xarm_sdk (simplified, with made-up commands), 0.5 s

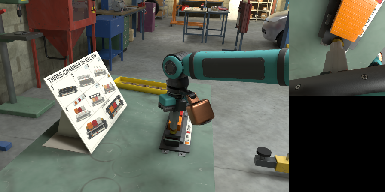R 340 -391 90, 0 0 -100, -97 -23 0, 0. Camera 604 386 546, -18 -90 -39, -98 18 3
arm.set_servo_cartesian([340.3, -391.0, 90.4, -180.0, -0.1, -76.4])
arm.set_gripper_position(0)

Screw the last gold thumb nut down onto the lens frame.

arm.set_servo_cartesian([340.3, -390.0, 78.4, -180.0, -0.2, -107.7])
arm.set_gripper_position(1)
